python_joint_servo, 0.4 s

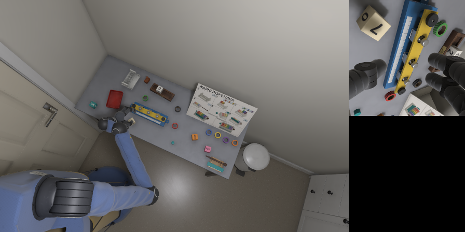R joints -5 26 -15 129 -47 -105 80, 565 -319 139, 43 -44 -79, 85 -10 52, 56, tips 0 -40 176, 15 39 178, -15 39 178. Torso joints 914. Base. Camera 138 -587 1593, 29 -2 -96, 4 -100 3
arm.servo_j([-0.086, 0.459, -0.259, 2.244, -0.825, -1.835, 1.396])
arm.gripper.move(0.056)
arm.move_thumb(0.000, -0.040, 0.176)
arm.move_index(0.015, 0.039, 0.178)
arm.move_middle(-0.015, 0.039, 0.178)
torso.move(0.914)
base.move(0.000, 0.000, 0.000)

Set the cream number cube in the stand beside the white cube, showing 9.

arm.servo_j([-0.076, 0.354, -0.311, 2.193, -0.942, -1.973, 0.848])
